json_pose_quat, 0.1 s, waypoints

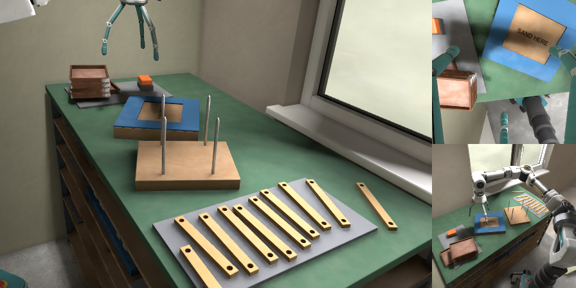R 594 -206 1017, 0 0 -100, -97 -25 0, 175, tips 0 -94 200, 81 47 199, -81 47 199. Base. Camera -436 -846 1290, 85 28 -44, 35 -93 8
{"arm": {"position": [0.594, -0.206, 1.017], "rotation": [0.001, -0.791, 0.611, 0.000], "gripper": 0.175, "thumb": [0.000, -0.094, 0.200], "index": [0.081, 0.047, 0.199], "middle": [-0.081, 0.047, 0.199]}, "base": [0.000, 0.000, 0.000]}

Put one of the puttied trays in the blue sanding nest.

{"arm": {"position": [0.595, -0.205, 1.017], "rotation": [0.003, -0.796, 0.606, -0.002], "thumb": [0.000, -0.093, 0.200], "index": [0.081, 0.048, 0.200], "middle": [-0.081, 0.048, 0.200]}, "base": [0.000, -0.001, 0.041]}
